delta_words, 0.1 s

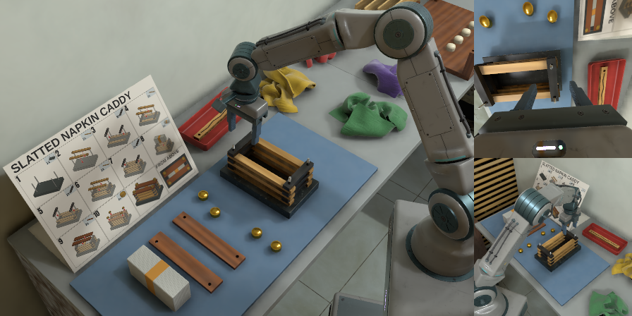R 15 945 973, -1 100 0, -77 -1 64, 66. Base. Camera 1091, 0 73 68, 100 0 0

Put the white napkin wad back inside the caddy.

R left 10 up 38 near 19 cw 5 B500500500
